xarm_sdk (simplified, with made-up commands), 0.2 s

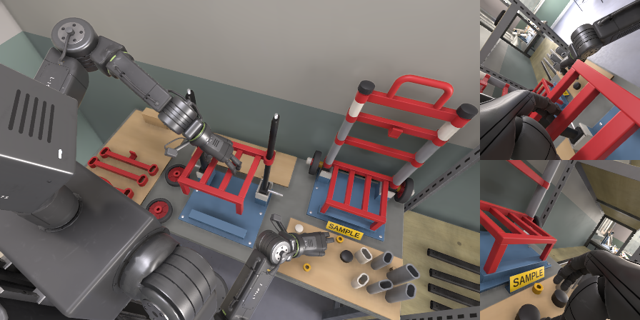R 403 -394 101, 40 -15 -90, 50 -79 35, 43, tips 13 11 105, 20 67 106, 6 67 105, -8 34 55, -18 33 50. L 379 -71 277, 13 2 -99, -19 98 -1, 69, tips 12 2 105, 20 -79 106, 5 -79 106, -9 -36 47, -18 -36 43. Base. Camera 71 -330 890, 47 31 -83, 54 -84 0
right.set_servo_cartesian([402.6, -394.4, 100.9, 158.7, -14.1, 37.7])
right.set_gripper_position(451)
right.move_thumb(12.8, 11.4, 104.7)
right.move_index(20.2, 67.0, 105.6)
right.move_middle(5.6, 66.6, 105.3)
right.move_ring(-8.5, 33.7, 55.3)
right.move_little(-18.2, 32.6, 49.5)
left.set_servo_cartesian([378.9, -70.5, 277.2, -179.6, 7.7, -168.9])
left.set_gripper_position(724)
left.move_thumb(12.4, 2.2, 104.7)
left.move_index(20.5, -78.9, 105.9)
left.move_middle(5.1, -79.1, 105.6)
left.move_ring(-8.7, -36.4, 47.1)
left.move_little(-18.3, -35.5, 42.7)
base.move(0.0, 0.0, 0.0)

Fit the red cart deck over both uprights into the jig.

right.set_servo_cartesian([402.5, -394.3, 101.0, 158.6, -14.1, 37.7])
right.set_gripper_position(455)
right.move_thumb(12.7, 11.5, 104.7)
right.move_index(20.2, 67.1, 105.6)
right.move_ring(-8.6, 33.8, 54.6)
right.move_little(-17.6, 32.8, 48.7)
left.set_servo_cartesian([377.7, -70.7, 218.2, -180.1, 7.6, -168.9])
left.set_gripper_position(565)
left.move_thumb(13.6, -28.6, 103.7)
left.move_index(19.4, -61.6, 106.4)
left.move_middle(5.2, -64.4, 103.8)
left.move_ring(-8.8, -36.6, 47.0)
left.move_little(-18.0, -35.5, 42.6)
base.move(-0.2, 0.2, 0.0)
